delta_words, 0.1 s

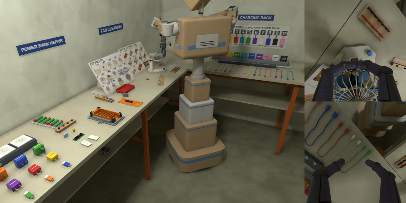R 568 540 2179, 0 100 0, -96 0 -27, 52, tips 0 -35 146, 0 34 147. L 99 602 2217, 0 100 -1, 26 -1 -97, 0, tips 0 6 128, 0 -4 128. Base. Camera 1587, -2 46 89, 100 4 0

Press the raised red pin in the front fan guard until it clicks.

R right 0 tipaway 0t500500500i500500500 L up 1 tipaway 0 open 1t500484489i500525480 B500500500
